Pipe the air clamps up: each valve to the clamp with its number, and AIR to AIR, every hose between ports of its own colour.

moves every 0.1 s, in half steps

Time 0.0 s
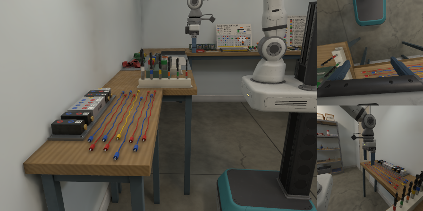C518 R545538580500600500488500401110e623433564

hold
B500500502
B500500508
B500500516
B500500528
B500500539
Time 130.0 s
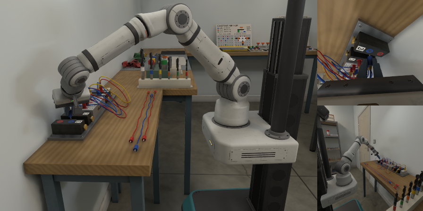C518 R418577467466576556415501447013e514497476

R502526499
R500528500497500499500
R500534500495500498500
R501540502493500495500
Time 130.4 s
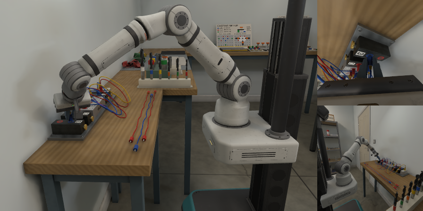C518 R419580467465576554415499447013e513498475

R499550503491500492500
R499546503
R499542503
R501528502499500494500
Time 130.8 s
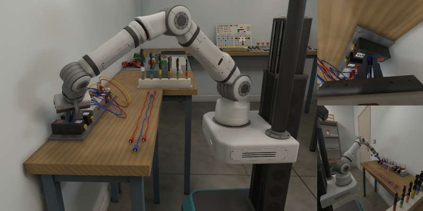C518 R418581467466577553415499447013e512499475

R501512502502500496500
R501504502503500498500
R501498502502500499500
R501496502502500499500
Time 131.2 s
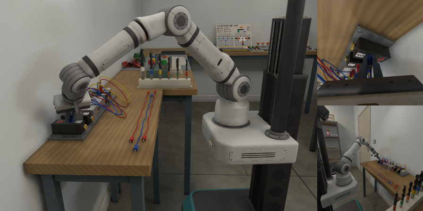C518 R418581467466576555415500447013e513499475

hold
hold
R501496502503500501510
hold
hold
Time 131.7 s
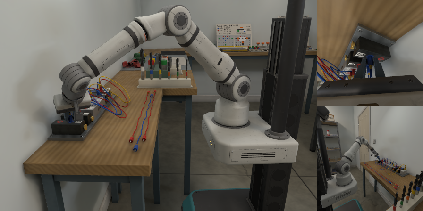C518 R419580467466576555415500447023e513499475

hold
R506488490
R516464472
R530436455495502498500
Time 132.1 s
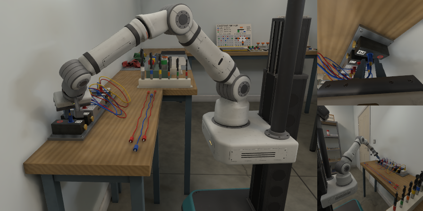C518 R421576464466576556415500447023e514498474

R540418441486504496500
R552412441473508492500
R562418451457514490500
R572432473447516488500
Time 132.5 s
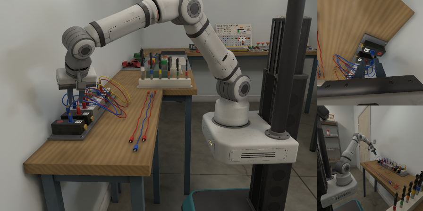C518 R432559453473588539412494454023e523490476

R579450494444516486500
R585470512443516484500
R583484524443518484500
R582494534444518483500
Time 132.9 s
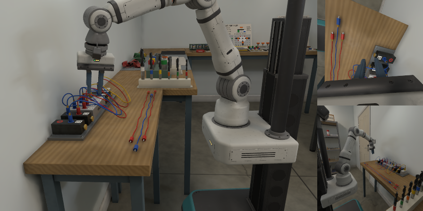C518 R449554455485599504406487468023e536477490

R579500538445518485500
R577506542445518485500
R576512540444518486500
R576522537443516484500
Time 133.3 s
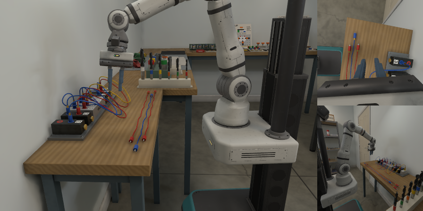C518 R464555463493594467402488485023e551470504

R576534533445516485500
R566554523445516485500
R548578507445516485500
R528594493450514485500
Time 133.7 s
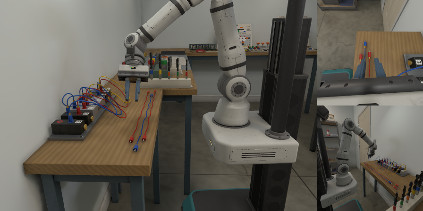C518 R477568467497575434400495500023e554468510

R512596484459512489500
R504584482474508494500
R500568484
R500544488
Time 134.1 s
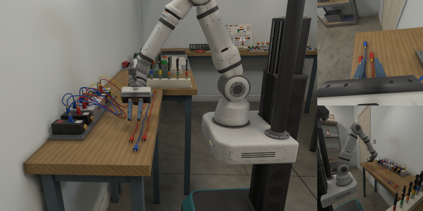C518 R477584463496564423400500505023e538474510

hold
R502504499
hold
hold
